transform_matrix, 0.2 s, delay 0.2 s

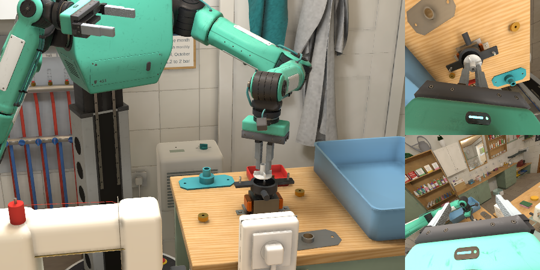R 500 -167 504, 73 68 -7, 67 -72 -17, 110. L 646 145 132, 0 -1 -100, -82 -58 1, 14. Base. Camera 1683 -671 733, -79 48 -37, 52 85 0
right matrix: 0.170 0.667 0.725 0.500 -0.077 -0.725 0.685 -0.167 0.982 -0.173 -0.072 0.504; gripper: 0.110
left matrix: 0.577 -0.817 -0.002 0.646 -0.816 -0.577 -0.014 0.145 0.010 0.010 -1.000 0.132; gripper: 0.014
base: 0.000 0.000 0.000

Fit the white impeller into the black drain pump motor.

right matrix: 0.171 0.667 0.725 0.500 -0.077 -0.725 0.685 -0.167 0.982 -0.173 -0.072 0.504
left matrix: 0.577 -0.817 0.004 0.650 -0.817 -0.577 -0.011 0.148 0.012 0.003 -1.000 0.124; gripper: 0.000
